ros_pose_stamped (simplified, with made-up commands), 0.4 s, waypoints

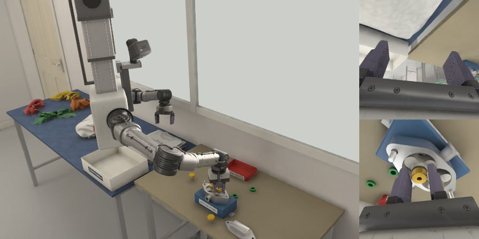R 452 -439 122, 0 0 -100, -99 16 0, 30. L 326 221 190, -14 -32 -94, 79 -61 9, 94. Base. Camera -3 -1705 1173, 19 87 -45, 97 -25 -6
right_pose: {position: {x: 0.4516, y: -0.4390, z: 0.1218}, orientation: {x: -0.650, y: 0.760, z: 0.000, w: 0.000}}
right_gripper: {position: 0.0298}
left_pose: {position: {x: 0.3263, y: 0.2206, z: 0.1901}, orientation: {x: 0.886, y: 0.429, z: -0.132, w: 0.115}}
left_gripper: {position: 0.0940}
base: {forward: 0.0000, left: 0.0000, turn_left: 0.000}

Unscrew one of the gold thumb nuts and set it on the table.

right_pose: {position: {x: 0.4508, y: -0.4391, z: 0.1221}, orientation: {x: -0.208, y: 0.978, z: -0.001, w: 0.001}}
left_pose: {position: {x: 0.3260, y: 0.2204, z: 0.1903}, orientation: {x: 0.886, y: 0.429, z: -0.132, w: 0.115}}
